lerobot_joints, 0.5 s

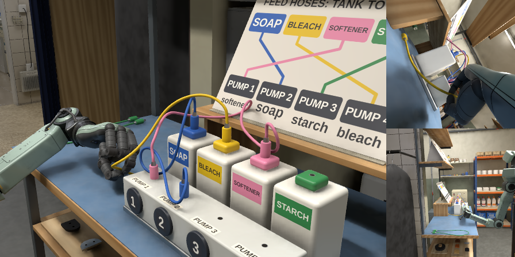R joints -63 10 104 -90 -94 38, 495 255 61, 53 -64 -55, 72 0 69, 0, tips 23 45 128, 25 62 130, 8 54 76, -14 51 68. Torso joints 546. Base. Camera 904 -453 443, -31 89 -32, 94 33 0
{"j1.pos": -63.2, "j2.pos": 9.8, "j3.pos": 104.5, "j4.pos": -90.3, "j5.pos": -94.2, "j6.pos": 38.4, "grip.pos": 0, "thumb_x.pos": 22.9, "thumb_y.pos": 45.0, "thumb_z.pos": 128.3, "index_x.pos": 25.2, "index_y.pos": 62.5, "index_z.pos": 130.3, "middle_x.pos": 8.2, "middle_y.pos": 53.8, "middle_z.pos": 76.2, "ring_x.pos": -13.6, "ring_y.pos": 50.8, "ring_z.pos": 67.7, "t1.pos": 546.3, "forward.pos": 0.0, "left.pos": 0.0, "turn_left.pos": 0.0}

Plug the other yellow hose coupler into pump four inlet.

{"j1.pos": -66.9, "j2.pos": 10.1, "j3.pos": 118.7, "j4.pos": -88.5, "j5.pos": -96.9, "j6.pos": 15.0, "grip.pos": 0, "thumb_x.pos": 25.3, "thumb_y.pos": 67.0, "thumb_z.pos": 115.4, "index_x.pos": 29.9, "index_y.pos": 41.9, "index_z.pos": 115.9, "middle_x.pos": 8.2, "middle_y.pos": 53.3, "middle_z.pos": 76.8, "ring_x.pos": -13.6, "ring_y.pos": 51.6, "ring_z.pos": 67.3, "t1.pos": 546.4, "forward.pos": 0.0, "left.pos": 0.0, "turn_left.pos": 0.0}
